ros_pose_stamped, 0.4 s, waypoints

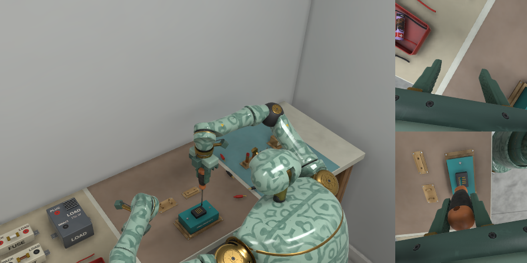R 448 1 244, 0 0 -100, -100 5 -1, 33. L 490 306 131, 34 5 -94, 16 -99 1, 66. Base. Camera -365 853 1373, 56 -56 -61, -70 -72 2
right_pose: {position: {x: 0.4480, y: 0.0012, z: 0.2444}, orientation: {x: -0.690, y: 0.724, z: -0.003, w: 0.000}}
right_gripper: {position: 0.0327}
left_pose: {position: {x: 0.4896, y: 0.3064, z: 0.1312}, orientation: {x: -0.981, y: -0.080, z: -0.174, w: 0.012}}
left_gripper: {position: 0.0661}
base: {forward: 0.0000, left: 0.0000, turn_left: 0.000}

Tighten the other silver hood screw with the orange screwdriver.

right_pose: {position: {x: 0.4525, y: 0.0284, z: 0.2464}, orientation: {x: -0.879, y: 0.477, z: -0.004, w: 0.000}}
right_gripper: {position: 0.0000}
left_pose: {position: {x: 0.4895, y: 0.3063, z: 0.1312}, orientation: {x: -0.981, y: -0.080, z: -0.174, w: 0.011}}
base: {forward: -0.0001, left: 0.0000, turn_left: 0.000}
